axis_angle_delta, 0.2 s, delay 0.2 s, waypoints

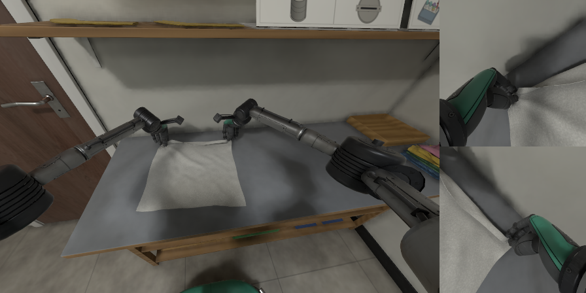R 678 -148 829, -8 -1 -100, 98 18 -8, 0, tips 17 49 120, 29 54 125, 4 53 124, -13 49 121, -27 51 109. L 703 150 818, -1 2 -100, -100 -6 1, 0, tips 14 -40 124, 21 -52 126, 3 -51 126, -13 -47 122, -28 -49 109. Base. Head -9 34. Camera 152 -13 1281, 72 -12 -68, -15 -99 2

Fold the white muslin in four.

right position: 0.0 0.0 0.0; thumb: 0.2 2.2 -1.3; index: -0.9 -1.6 -0.8; middle: 0.0 -0.8 -0.4; ring: 0.0 0.0 0.0; little: 0.0 0.0 0.0
left position: -0.4 0.3 1.4; rotation: -0.03 -0.17 -0.98 2.6; thumb: 0.6 -3.7 -2.1; index: -0.2 2.3 -1.1; middle: 0.1 1.0 -0.5; ring: 0.0 -0.1 0.0; little: 0.0 0.0 0.0
base: 0.0 0.0 0.0
head: -0.1 0.0
